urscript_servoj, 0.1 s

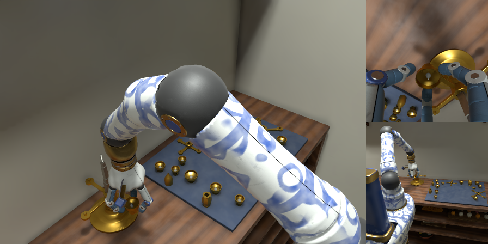R joints -26 41 -29 99 25 45 -24, 544 35 105, 1 -2 -100, 99 16 1, 44, tips 0 -30 147, 26 15 146, -26 15 146. Torso joints 585. Base. Camera 54 382 802, 53 -60 -60, -77 -64 -3
servoj([-0.4510, 0.7215, -0.5005, 1.7314, 0.4317, 0.7885, -0.4139])
rq_move(177)
set_thumb([0.000, -0.030, 0.147])
set_index([0.026, 0.015, 0.146])
set_middle([-0.026, 0.015, 0.146])
set_torso([0.585])
set_base([0.000, 0.000, 0.0000])

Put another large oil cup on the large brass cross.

servoj([-0.4564, 0.6998, -0.5101, 1.7311, 0.4191, 0.8089, -0.4074])
rq_move(165)
set_thumb([0.000, -0.035, 0.147])
set_index([0.031, 0.018, 0.146])
set_middle([-0.031, 0.018, 0.146])
set_base([0.000, 0.000, 0.0004])
